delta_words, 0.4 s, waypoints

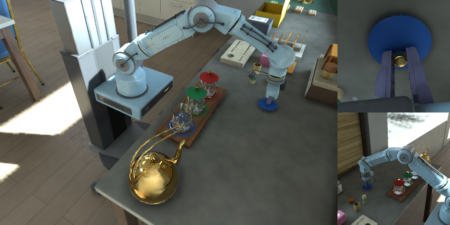R 430 625 768, 5 100 -2, -40 0 -92, 14. Camera 660, 0 68 73, 100 -1 0

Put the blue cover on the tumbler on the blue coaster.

R left 1 up 14 tipaway 0 close 14
